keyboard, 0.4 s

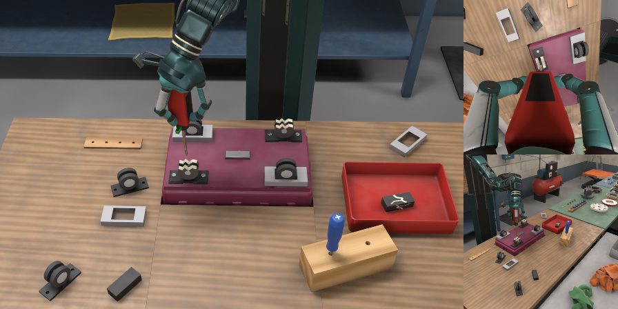R -108 840 940, -1 100 0, 74 1 67, 34, tips 0 -30 151, 25 15 151, -15 9 150. Base. Camera 1096, -1 72 70, 100 1 0

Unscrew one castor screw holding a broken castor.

> a27 f41 e3 j1 x3 index 0 0 -1 middle 0 0 1
